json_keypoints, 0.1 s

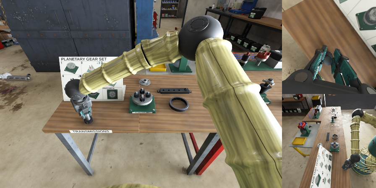R 533 425 918, 23 27 -94, 76 -65 0, 24. Base. Camera 134 17 1449, 75 16 -64, 20 -98 0
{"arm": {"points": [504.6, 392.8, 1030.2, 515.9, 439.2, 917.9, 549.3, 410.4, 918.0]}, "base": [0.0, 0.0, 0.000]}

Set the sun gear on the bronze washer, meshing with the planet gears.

{"arm": {"points": [504.7, 392.9, 1033.0, 525.1, 431.5, 920.7, 540.5, 418.2, 920.8]}, "base": [-0.1, 0.0, 0.000]}
